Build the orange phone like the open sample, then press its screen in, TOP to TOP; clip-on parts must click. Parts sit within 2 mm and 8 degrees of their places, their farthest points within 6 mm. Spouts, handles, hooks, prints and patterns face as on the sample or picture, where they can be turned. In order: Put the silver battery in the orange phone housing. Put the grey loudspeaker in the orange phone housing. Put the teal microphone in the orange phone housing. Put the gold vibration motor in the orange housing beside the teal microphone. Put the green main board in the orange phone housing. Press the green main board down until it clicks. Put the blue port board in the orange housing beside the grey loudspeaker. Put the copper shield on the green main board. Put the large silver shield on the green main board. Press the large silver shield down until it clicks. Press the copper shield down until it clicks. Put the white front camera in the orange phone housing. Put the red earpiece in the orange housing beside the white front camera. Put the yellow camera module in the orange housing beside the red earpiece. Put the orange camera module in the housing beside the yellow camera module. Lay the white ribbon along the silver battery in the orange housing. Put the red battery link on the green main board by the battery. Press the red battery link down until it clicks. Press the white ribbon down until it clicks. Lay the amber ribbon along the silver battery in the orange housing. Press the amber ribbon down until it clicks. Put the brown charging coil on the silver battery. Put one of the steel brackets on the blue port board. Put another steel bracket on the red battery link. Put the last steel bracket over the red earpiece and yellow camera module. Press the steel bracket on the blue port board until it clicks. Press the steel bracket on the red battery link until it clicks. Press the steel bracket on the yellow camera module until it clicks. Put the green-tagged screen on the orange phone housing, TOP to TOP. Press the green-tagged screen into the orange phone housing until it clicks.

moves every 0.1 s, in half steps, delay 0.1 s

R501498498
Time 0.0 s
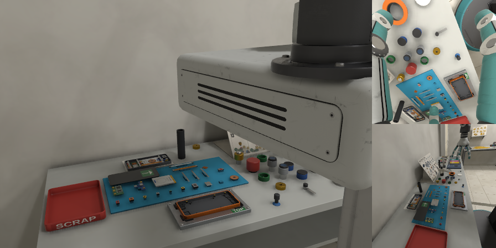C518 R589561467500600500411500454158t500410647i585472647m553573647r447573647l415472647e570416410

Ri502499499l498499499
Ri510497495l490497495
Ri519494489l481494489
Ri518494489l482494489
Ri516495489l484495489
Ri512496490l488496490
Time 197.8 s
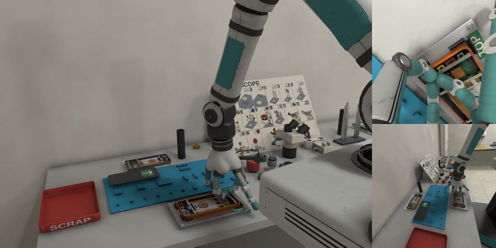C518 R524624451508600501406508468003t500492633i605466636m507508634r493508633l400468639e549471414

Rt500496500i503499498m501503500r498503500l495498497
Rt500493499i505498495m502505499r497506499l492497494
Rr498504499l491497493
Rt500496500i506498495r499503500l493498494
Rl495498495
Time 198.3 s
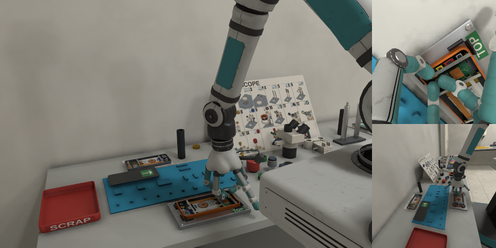C518 R524624451508600501406508468014t500485632i609464633m509512633r490512632l392465633e549471414

R502492501500502500500t500496500m502503500r498503500l496499497
R503486499502504501500t500493500i501500499m504506500r496506500
R503486499501514503500t500490500m506508500r495508500
R503488499502526505500t500489500m507510500r494509500
R502490501504534506500t500489502m507510502r493510502
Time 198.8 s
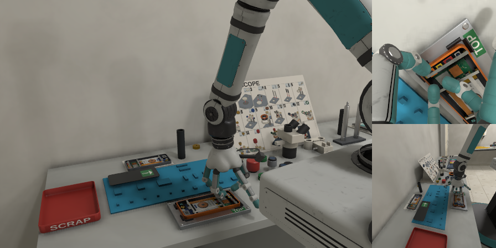C518 R525622451508600502404508473027t500478632i612463630m513517632r487517632l387463629e550470413

R503490499504536506500t500489506m507510506r493510506
R503490499502538507500t500489510m507510510r493510510
R502490501502538507500t500489512m507509512r493509512
R502490501504538506500t500490508m506508508r494508508
R502490501504538506500
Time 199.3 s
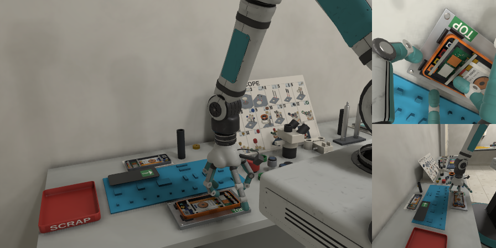C518 R524620451503600503400502507063t500460642i612463629m523532642r477532642l387464629e553467411

R502490501503538508500
R502490501502538507500m501501501r499501501
R501490503502536505500
R501490503504536506500
R501492503504538506500
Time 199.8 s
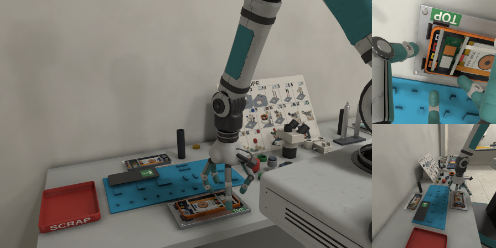C518 R524617452499600506409496542076t500454646i612463629m527537647r473537647l387464629e555465410

R502492505504538506500
R500492506503538508500
R500494506502538507500
R500496506502538505500
R500496506504536506500
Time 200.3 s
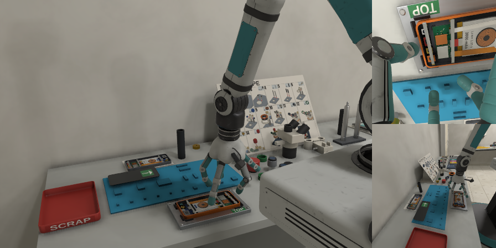C518 R524616453496599510430490571076t500454646i612463629m527537647r473537647l387464629e556464408

R500496506504536506500
R500496506504538506500
R500498506504534506500
R500500506502530505500
R500502506500518504500
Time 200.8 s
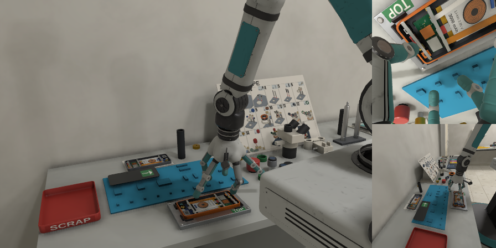C518 R523615456495599515462484591076t500454646i612463629m527537647r473537647l387464629e556464408

R499504508
R502504507500502500500
R501504503
hold
R503500499
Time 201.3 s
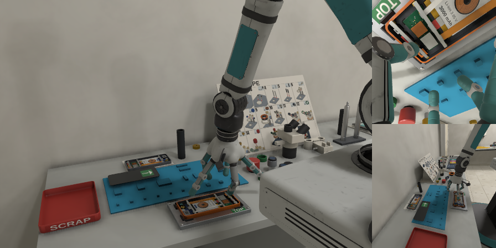C518 R522617457495599516467483593076t500454646i612463629m527537647r473537647l387464629e555465409

hold
hold
R503502499
R503506499
R502506501
R502506501
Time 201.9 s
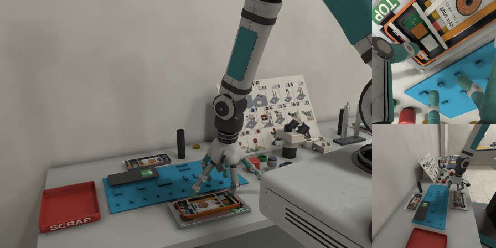C518 R522618457495599516467483593076t500454646i612463629m527537647r473537647l387464629e554466410

R503506499
R503508499
R502512501t500499501
R502514501
Rt500497502
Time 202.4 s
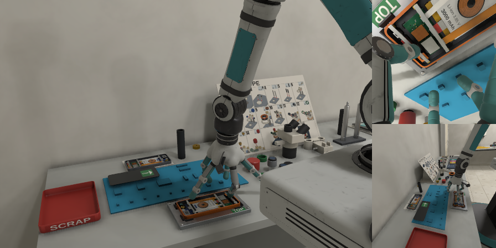C518 R523619457495599514467485593074t500457645i612463629m527537647r473537647l387464629e554466411

Rt500495503
hold
R500512504506500502500t500493503
hold
Rt500492503
Rt500491504
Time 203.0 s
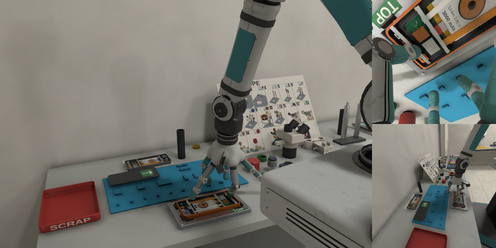C518 R522619457495599513466486593073t500458645i612463629m527537647r473537647l387464629e554467411

R502514505t500490504
R502518505t500489504
R502520505
R502522505t500488503
Rt500487503
Rt500486504
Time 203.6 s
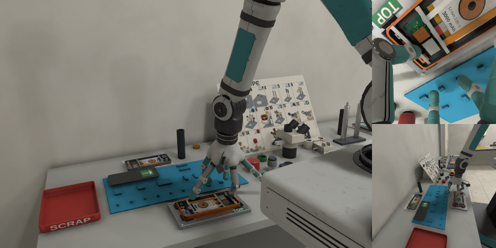C518 R523619456495599513466486593073t500458646i612463629m527537647r473537647l387464629e553467411

Rt500484504
Rt500484504
Rt500483504
R502522505t500482504
R502524505t500482504
R502526505t500481504
R502528505
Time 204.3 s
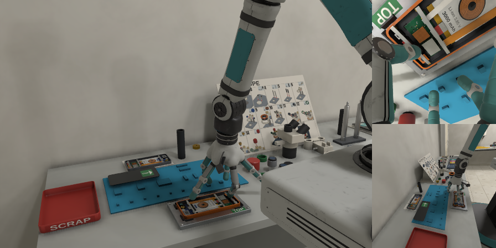C518 R523619456495599512467487593073t500458645i612463629m527537647r473537647l387464629e553467412

hold
Rt500480505
hold
Rt500479505
hold
R500530504
R500532504t500478505
R502534507
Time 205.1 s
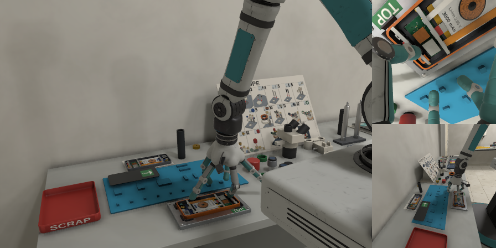C518 R523620456496599512467487593073t500458645i612463629m527537647r473537647l387464629e553467412

R502536507t500477505
hold
hold
R500524506
R500514504t500476506
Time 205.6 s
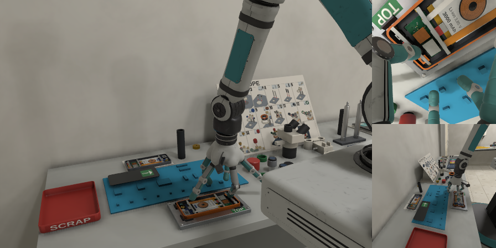C518 R523620456497599512467488593073t500458644i612463629m527537647r473537647l387464629e553468412

R502506505
R504502501
R506496500t500483502
R508492501t500488501
Rt500495500
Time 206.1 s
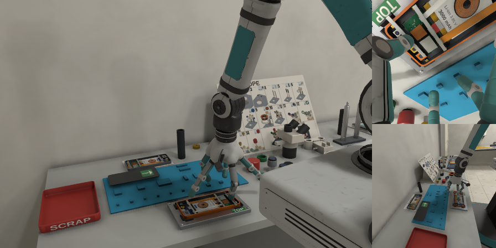C518 R522617457495599514467485593086t500438650i612463629m527537647r473537647l387464629e555466410

R504498501t500504499
Rt500512498
Rt500514498
Rt500511498
R503498499
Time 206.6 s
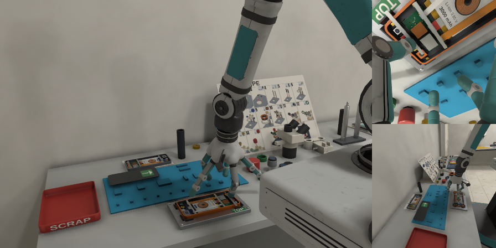C518 R522617457495599516467483593078t500451648i612463629m527537647r473537647l387464629e555465409

R499498497t500503499
R489496496
R472496489
R450496481
R431498474
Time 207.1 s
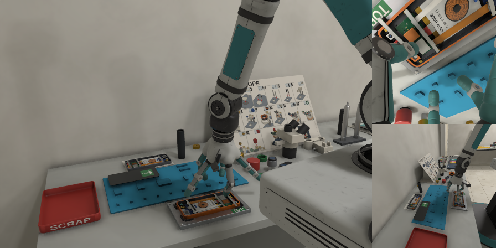C518 R518616456495599516467483593076t500454647i612463629m527537647r473537647l387464629e553465408

R419498471
R423500471
R436500476
R454500480
R468500488
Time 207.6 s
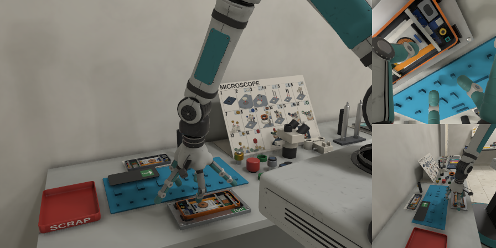C518 R498616449495599516467483593076t500454647i612463629m527537647r473537647l387464629e544468404

R484502492
R493502497
R496502499
R501504498
R503506499
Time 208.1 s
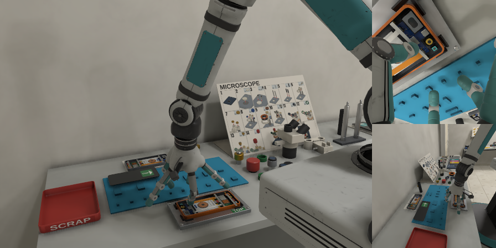C518 R494617447495599516467483593076t500454647i612463629m527537647r473537647l387464629e541469403

R503506499
R503506499
R503508499
R502510501
R502514501
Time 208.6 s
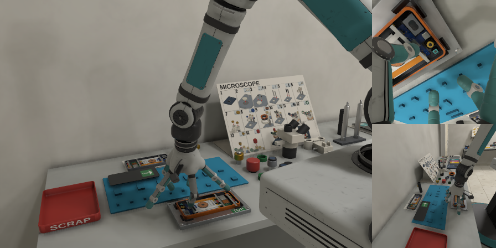C518 R494619447495599515467484593075t500455646i612463629m527537647r473537647l387464629e540470404

R502514501t500498501
R501512503
Rt500496502
hold
Rt500495503
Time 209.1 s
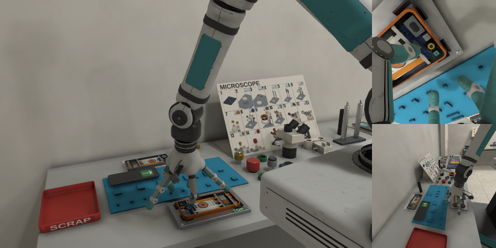C518 R494619447495599514467485593074t500457645i612463629m527537647r473537647l387464629e540471405

R503504503
R505494504t500494503
R524488511t500494502
R557484519t500495501
R576484525t500499500
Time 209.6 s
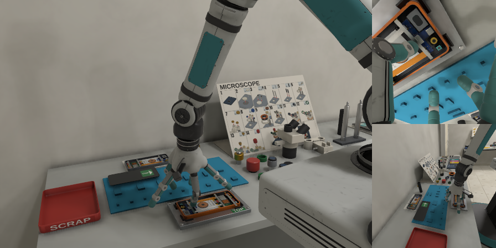C518 R497618448495599515467484593077t500451648i612463629m527537647r473537647l387464629e541470404

R576492525t500502499
R562498522t500503499
R541500516t500503499
R525500507
R516502504
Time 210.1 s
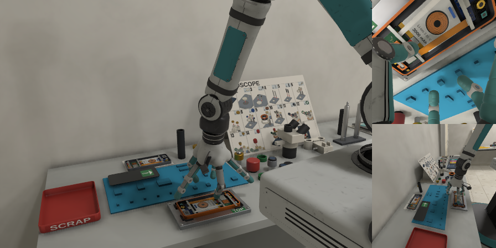C518 R513617454494599516467483593076t500453647i612463629m527537647r473537647l387464629e550466407

R509502504
R504504501
R503506499
R503506499
R503506499
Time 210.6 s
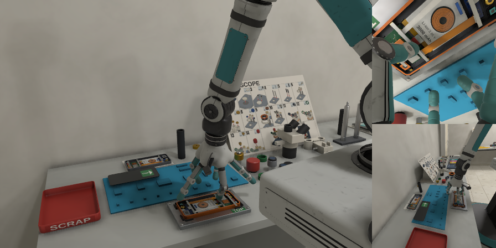C518 R514618455494599516467483593076t500454647i612463629m527537647r473537647l387464629e550467408

R503508499
R503512499
R500512500t500499500
R501514503
Rt500497501
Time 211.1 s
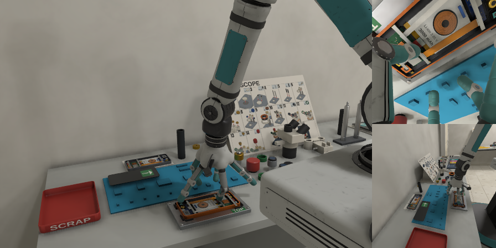C518 R514619454495599515467485593074t500457645i612463629m527537647r473537647l387464629e549467409

R500508504t500496502
R500502504t500495502
R500494504t500494503
R501486503
R502484501t500496502
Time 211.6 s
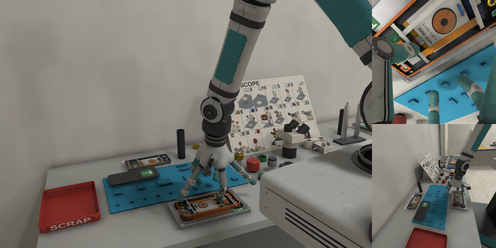C518 R514618454495599515467484593077t500452647i612463629m527537647r473537647l387464629e550467408

Rt500501500
Rt500502499
Rt500503499
hold
R504498495t500505497m497497498r502497498
R510498491500498500500t500508493m495494494r504494494
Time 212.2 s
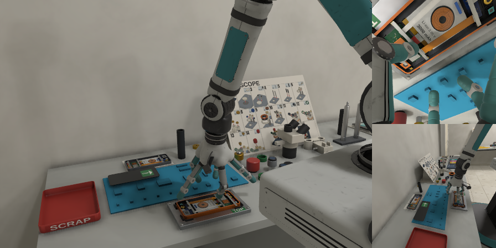C518 R514617455495599516467483593076t500454647i612463629m527537647r473537647l387464629e551466408

R512498490498492499500t500510490m494492490r506492490
R512498492499482497500t500511488m494491488r507491488
R512498492497472497500t500511492m494492491r506491491
R512498490495466496500t500509495m494491495r506491495
R513498488495464496500m494491499r506492499
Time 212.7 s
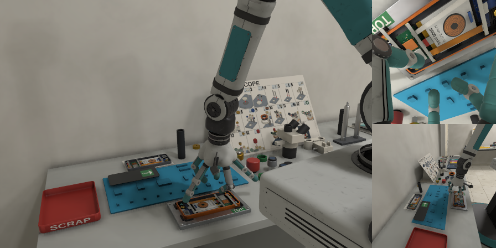C518 R516617452494599514455485588048t500468634i612463629m519526634r481526634l387464629e552465407

R513500488498464495500t500503500m494492500r506492500
R512500490498464495500t500502500m493491500r507491500
R512498490495464496500t500504500m496495499r504495499
R512498490495464496500t500507500m496495499r504495499
R511500489496462494500t500509500
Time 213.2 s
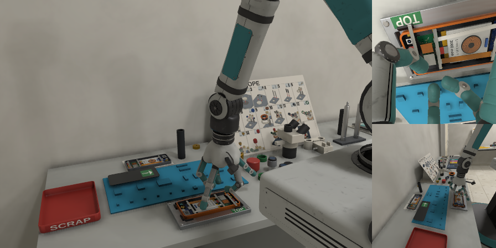C518 R519617449495600508428491568024t500475633i612463629m510514633r490514633l387464629e553465407

R511500489496462494500t500505500
R512500490495464496500t500505500
R512500490495464496500t500502498i499500501m498497498r502497498l501500500
R512500490496464494500t500501500i501500500m500500501r500500501l500500499
R512502490498464495500t500501500m500500501r500501500l499500499
